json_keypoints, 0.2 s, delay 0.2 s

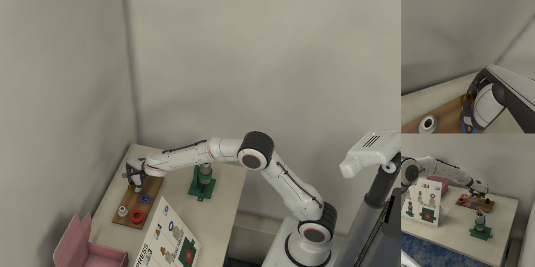R 809 45 60, 14 16 -98, 77 -64 0, 9, tips 24 44 154, 25 84 157, 9 64 89, -14 60 80, -31 60 72. Base. Camera 24 1007 1593, 31 -63 -71, -88 -47 3
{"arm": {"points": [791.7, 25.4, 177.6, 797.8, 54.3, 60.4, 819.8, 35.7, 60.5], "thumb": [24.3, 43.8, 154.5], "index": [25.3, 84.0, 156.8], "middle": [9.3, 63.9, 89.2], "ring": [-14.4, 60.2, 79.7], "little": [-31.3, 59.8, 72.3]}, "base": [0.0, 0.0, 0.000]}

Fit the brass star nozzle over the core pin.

{"arm": {"points": [763.5, 4.9, 203.1, 771.9, 29.5, 85.5, 787.2, 16.6, 85.7], "thumb": [25.2, 50.8, 152.1], "index": [26.3, 76.4, 153.5], "middle": [9.3, 64.0, 89.1], "ring": [-14.7, 60.5, 79.3], "little": [-30.4, 58.9, 72.9]}, "base": [-0.2, 0.1, 0.000]}
